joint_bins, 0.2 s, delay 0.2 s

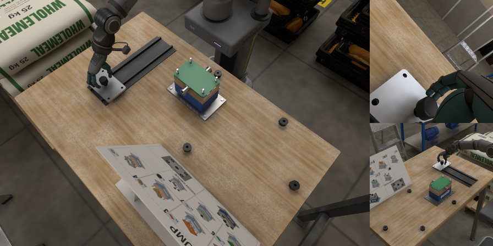R joints 12 44 12 69 -7 31 -3, 668 -30 899, 0 0 -100, 100 2 0, 45, tips 13 11 104, 20 68 105, 5 69 105. Torso joints 487. Base. Camera 825 564 1603, -30 -32 -90, -70 72 -2

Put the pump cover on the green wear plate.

128 128 128 128 128 128 128 97 128 130 128 128 125 128 128 125 128 128 128 128 128
